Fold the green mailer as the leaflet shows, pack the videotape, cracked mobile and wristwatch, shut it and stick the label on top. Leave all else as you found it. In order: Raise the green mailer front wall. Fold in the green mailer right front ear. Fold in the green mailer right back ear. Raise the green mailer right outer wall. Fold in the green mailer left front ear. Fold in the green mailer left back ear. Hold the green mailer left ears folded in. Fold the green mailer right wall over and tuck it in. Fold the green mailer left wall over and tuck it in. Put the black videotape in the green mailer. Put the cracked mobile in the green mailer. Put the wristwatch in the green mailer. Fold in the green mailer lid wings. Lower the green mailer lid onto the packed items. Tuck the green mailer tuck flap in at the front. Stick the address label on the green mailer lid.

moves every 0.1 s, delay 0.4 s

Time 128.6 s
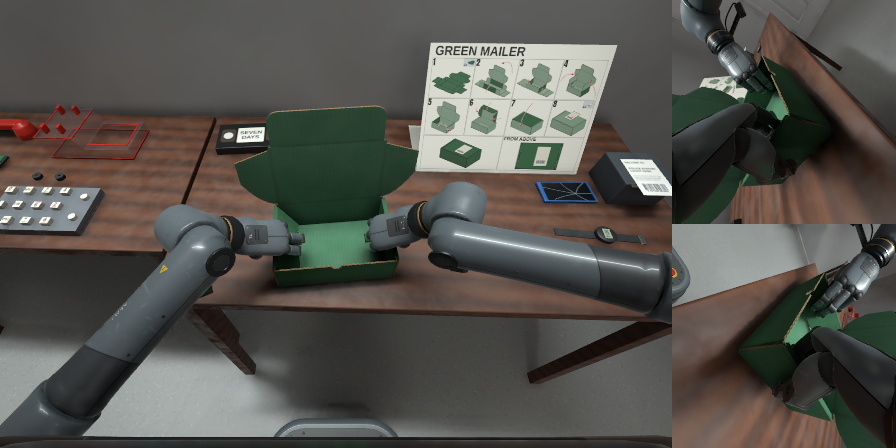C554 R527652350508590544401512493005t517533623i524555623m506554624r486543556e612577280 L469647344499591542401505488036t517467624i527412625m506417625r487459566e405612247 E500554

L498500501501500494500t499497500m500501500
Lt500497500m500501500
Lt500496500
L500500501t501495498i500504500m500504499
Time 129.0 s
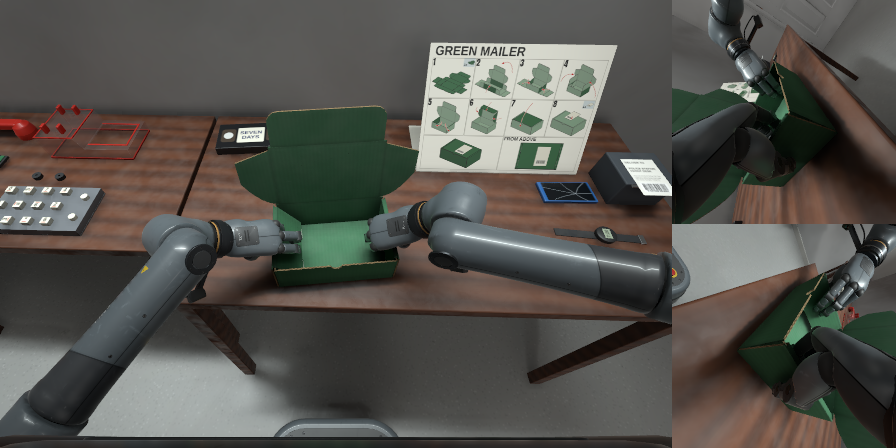C554 R527652350508590544401512493005t517533623i524555623m506554624r486543556e612577280 L469647345512589544403519488035t517464624i527411625m506415625r487459566e404611243 E500554

Lt501491496i500506500m500506499r500500499
L501500501500500501500t500498499i500502500m500502500
L501500501499500503500t500502501i500498500m500498501r500500501
L503499501499500504500t500503501i500496500m500497500r500500501
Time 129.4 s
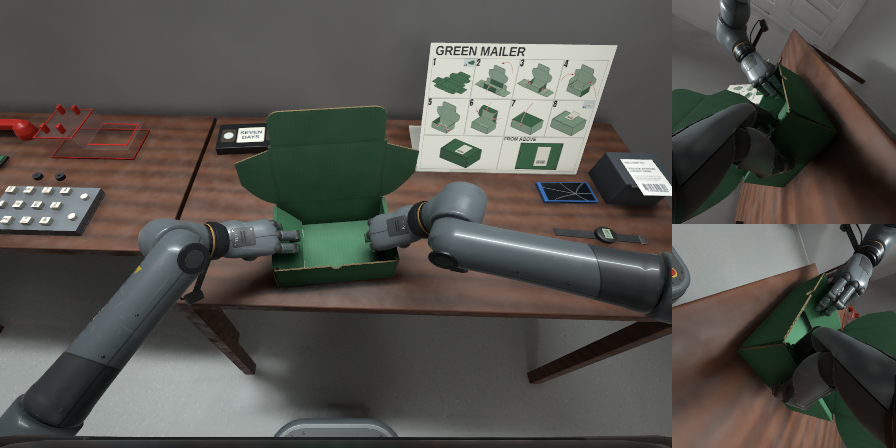C554 R527652350508590544401512493005t517533623i524555623m506554624r486543556e612577280 L468647345515588544403523488033t517462624i528410625m506414625r487459566e403611242 E500554

L504499501500500504500
L504500501499500504500m500499500
L504499501499500504500
L505499502500500504500
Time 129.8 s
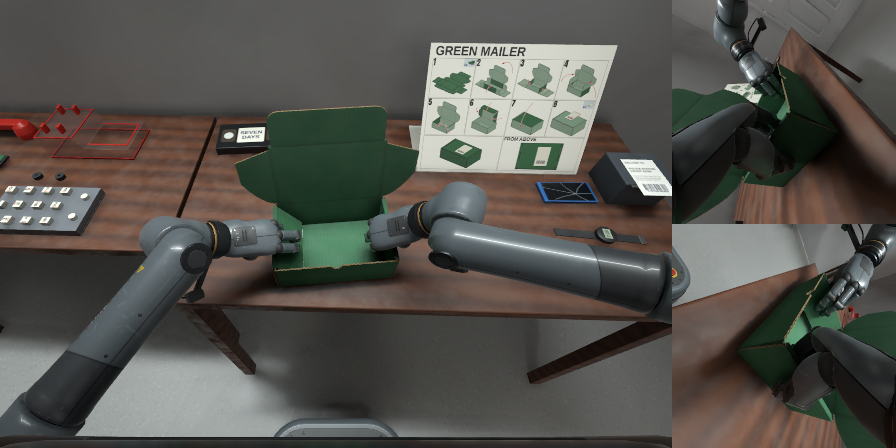C554 R527652350508590544401512493005t517533623i524555623m506554624r486543556e612577280 L469647345513589544403520488034t517463624i527410625m506414625r487459566e403611243 E500554

L505499502500500504500
L505499501499500504500m500501500
L505498501499500503500t500495499m500503500
L506498501499500503500t500493498m500504500
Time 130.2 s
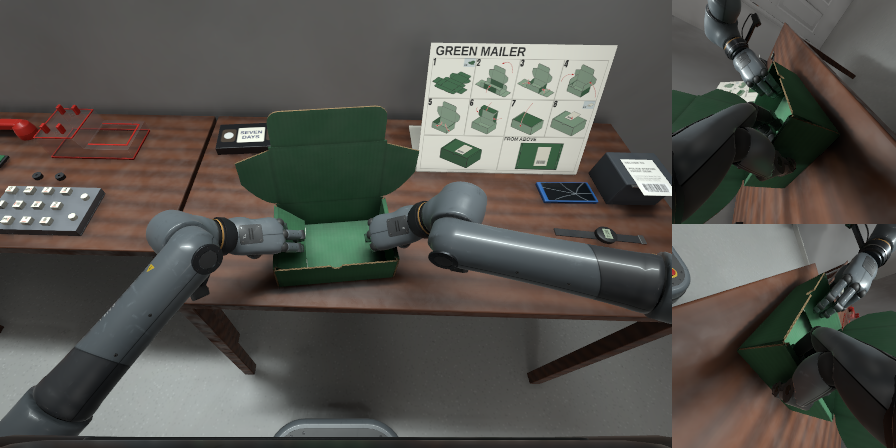C554 R527652350508590544401512493005t517533623i524555623m506554624r486543556e612577280 L470646345508590543402514488039t517466625i528408625m506413625r487459567e404611245 E500554

L506499502500500504500t501494498m500503499
L505500501500500503500i500501500m500501499
L503501501499500502500t502478493i499508501m500506499r500500499
L501501500t504464485i499516500m500513497r500500497e503501501
